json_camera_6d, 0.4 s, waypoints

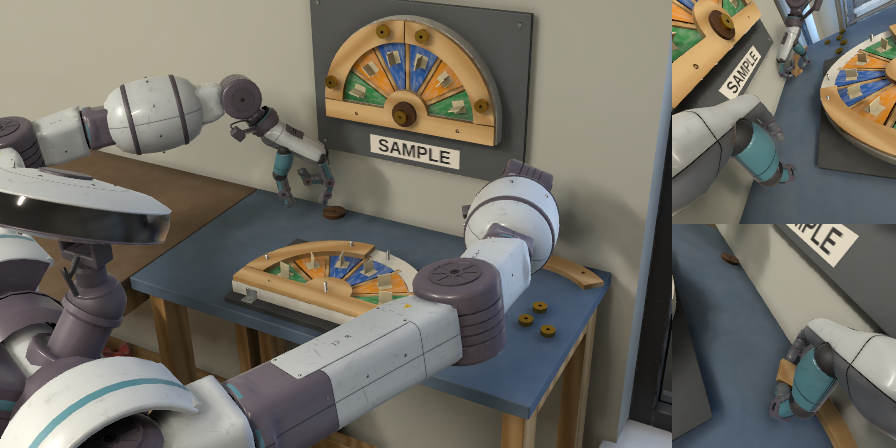R 301 70 1756, 5 86 51, -12 -50 85, 27, tips 24 25 133, 25 90 135, 9 55 93. L -60 -54 1834, 6 87 49, -100 6 2, 29, tips 21 -24 153, 22 -91 154, 9 -55 92. Camera 1755, -5 -88 -48
{"right": {"position": [0.301, 0.070, 1.756], "rotation": [-0.991, 0.104, -0.079, -0.121, -0.505, 0.855], "gripper": 0.027, "thumb": [0.024, 0.025, 0.133], "index": [0.025, 0.090, 0.135], "middle": [0.009, 0.055, 0.093]}, "left": {"position": [-0.060, -0.054, 1.834], "rotation": [0.014, 0.486, -0.874, -0.998, 0.063, 0.019], "gripper": 0.029, "thumb": [0.021, -0.024, 0.153], "index": [0.022, -0.091, 0.154], "middle": [0.009, -0.055, 0.092]}}

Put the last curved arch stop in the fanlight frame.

{"right": {"position": [0.301, 0.072, 1.758], "rotation": [-0.991, 0.104, -0.079, -0.121, -0.507, 0.854], "gripper": 0.006, "thumb": [0.025, 0.034, 0.132], "index": [0.026, 0.080, 0.133], "middle": [0.009, 0.054, 0.089]}, "left": {"position": [-0.060, -0.054, 1.835], "rotation": [0.014, 0.486, -0.874, -0.998, 0.063, 0.019], "gripper": 0.029, "thumb": [0.021, -0.024, 0.153], "index": [0.022, -0.091, 0.154], "middle": [0.009, -0.055, 0.093]}}
